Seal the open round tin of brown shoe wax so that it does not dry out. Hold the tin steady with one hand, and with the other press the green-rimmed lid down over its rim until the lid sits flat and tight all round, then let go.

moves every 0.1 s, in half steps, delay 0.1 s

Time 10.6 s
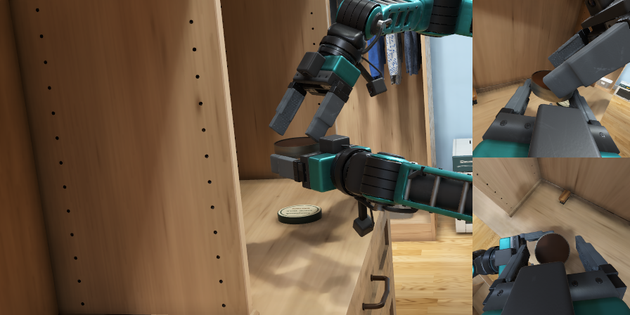C512 R517557553443575468451500587094e594520630 L518570555451500587587500549074e599574458

R500484572503500495500
R500494587503500495500
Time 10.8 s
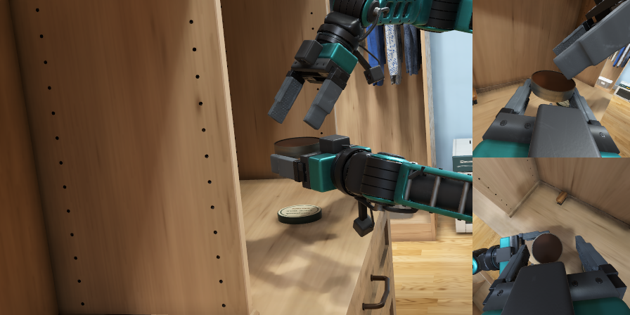C512 R517554560444577468451500587094e595520636 L518570555451500587587500549074e599574458

R501508589503500495500
R501524582503500495500
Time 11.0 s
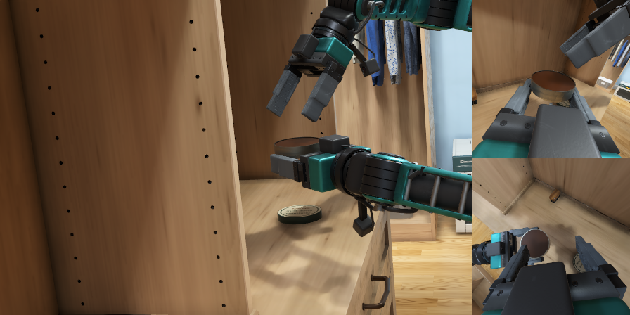C512 R517554570445578469451500587094e597520644 L518570555451500587587500549074e599574458

R501544568503500495500
R500568554503500495500
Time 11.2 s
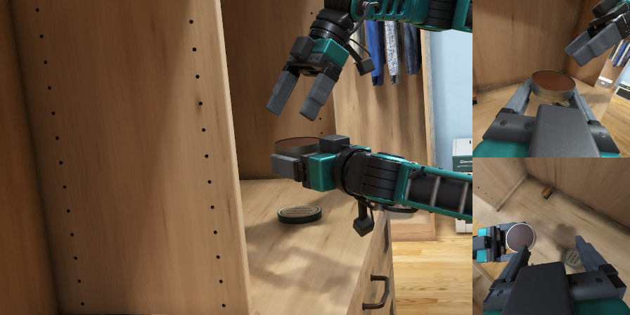C512 R518557579447579470451500587094e598523650 L518570555451500587587500549074e599574458

R499582542503500495500
R501588537503500495500
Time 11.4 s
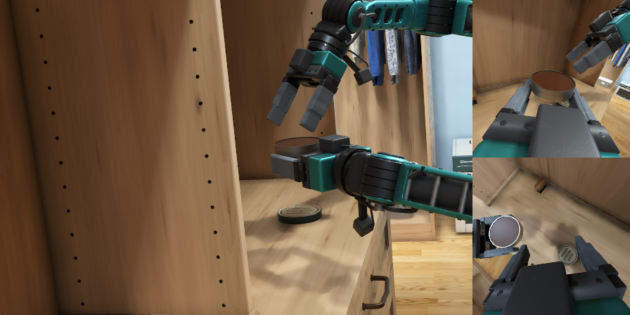C512 R517566584448580471451500587094e598527653 L518570555451500587587500549074e599574458

R501586537
R501584535501500498500
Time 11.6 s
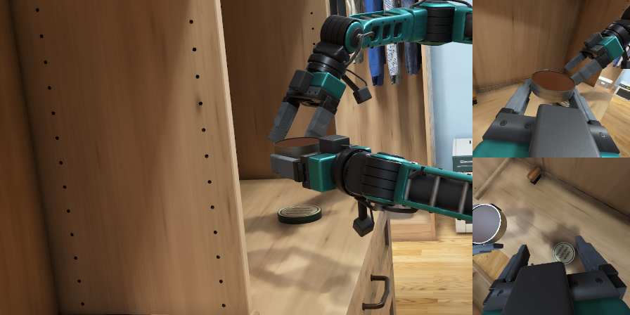C512 R518576588450582471451500587094e599532656 L518570555451500587587500549074e599574458

R501572529503500495500
R499550521
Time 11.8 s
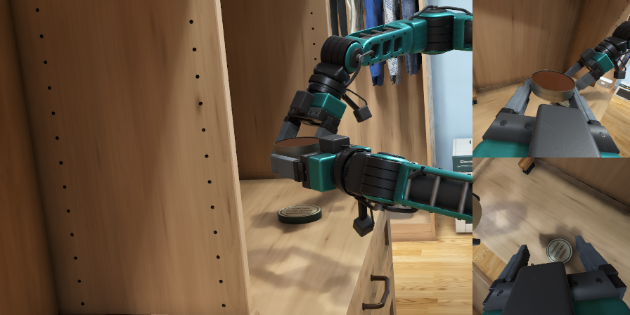C512 R518585592451582472450500587094e599536657 L518570555451500587587500549074e599574458

R499528513
R502510506
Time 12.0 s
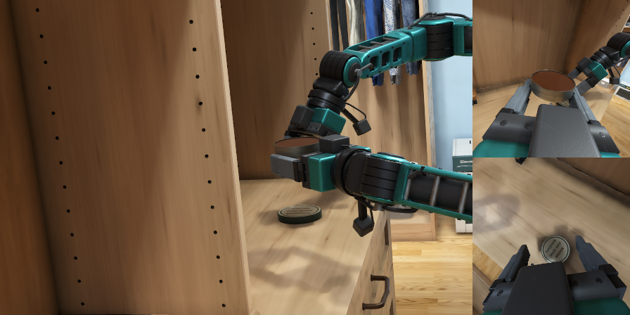C512 R518589594451583472450500587094e599538658 L518570555451500587587500549074e599574458

hold
R500500500
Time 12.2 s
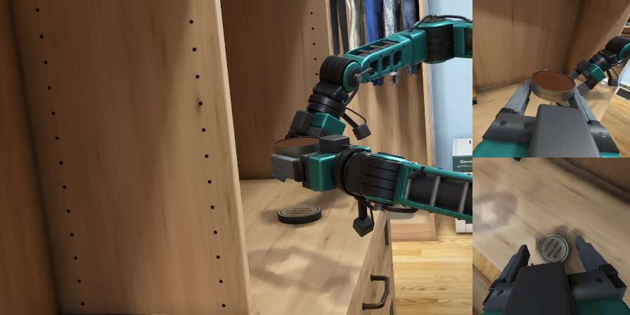C512 R518590595451583472450500587094e600538658 L518570555451500587587500549074e599574458

hold
R499510498
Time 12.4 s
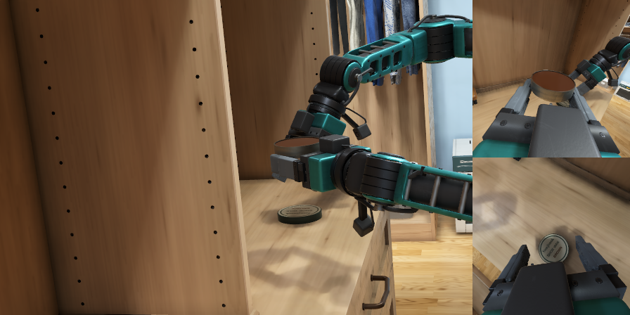C512 R518590595451583472450500587094e600538658 L518570555451500587587500549074e599574458

R500526500
R500542500
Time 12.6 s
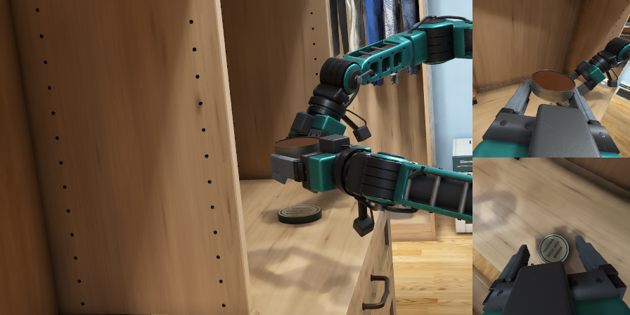C512 R518593594451583472450500587094e599539658 L518570555451500587587500549074e599574458

R500554500
R502552499
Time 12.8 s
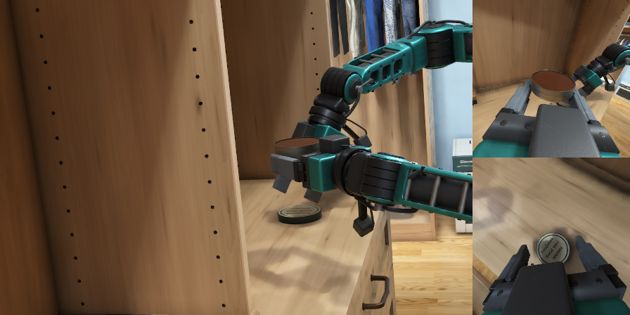C512 R518599594452583472450500587094e599542658 L518570555451500587587500549074e599574458

R502534499
R500516500
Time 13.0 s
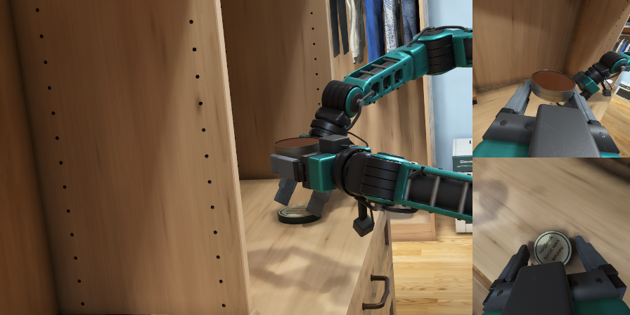C512 R518603594451583472450500587094e599544657 L518570555451500587587500549074e599574458

R500506500
hold
